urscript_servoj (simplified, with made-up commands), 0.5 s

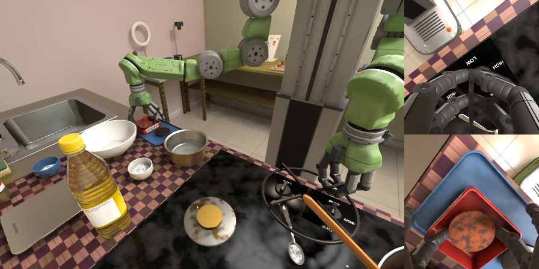R joints 44 3 62 35 137 124 -44, 428 -532 20, 0 0 -100, -73 68 0, 126, tips 18 -83 143, 18 79 144, -18 39 148, -18 -39 148. L joints 1 -50 87 75 116 151 -8, 369 210 72, -4 3 -100, 55 84 0, 0, tips 19 6 146, 18 -9 146, -18 -5 145, -18 5 146. Torso joints 795. Base. Camera 797 192 444, -59 -58 -56, -68 74 -5
right: servoj([0.7673, 0.0451, 1.0885, 0.6042, 2.3892, 2.1634, -0.7757])
right: rq_move(0)
right: set_thumb([0.018, -0.083, 0.143])
right: set_index([0.018, 0.079, 0.144])
right: set_middle([-0.018, 0.039, 0.148])
right: set_ring([-0.018, -0.039, 0.148])
left: servoj([0.0257, -0.8784, 1.5181, 1.3112, 2.0207, 2.6345, -0.1364])
left: rq_move(255)
left: set_thumb([0.019, 0.006, 0.146])
left: set_index([0.018, -0.009, 0.146])
left: set_middle([-0.018, -0.005, 0.145])
left: set_ring([-0.018, 0.005, 0.146])
set_torso([0.795])
set_base([0.000, 0.000, 0.0000])

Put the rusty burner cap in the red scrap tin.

right: servoj([0.7682, 0.0453, 1.0816, 0.6073, 2.3950, 2.1562, -0.7718])
right: set_thumb([0.018, -0.088, 0.140])
right: set_index([0.018, 0.084, 0.142])
right: set_middle([-0.018, 0.050, 0.147])
right: set_ring([-0.018, -0.050, 0.147])
left: servoj([0.0275, -0.8802, 1.5163, 1.3172, 2.0241, 2.6330, -0.1359])
left: set_thumb([0.018, -0.017, 0.133])
left: set_index([0.018, 0.025, 0.125])
left: set_middle([-0.018, 0.024, 0.126])
left: set_ring([-0.018, -0.026, 0.125])
set_base([0.000, 0.000, 0.0001])
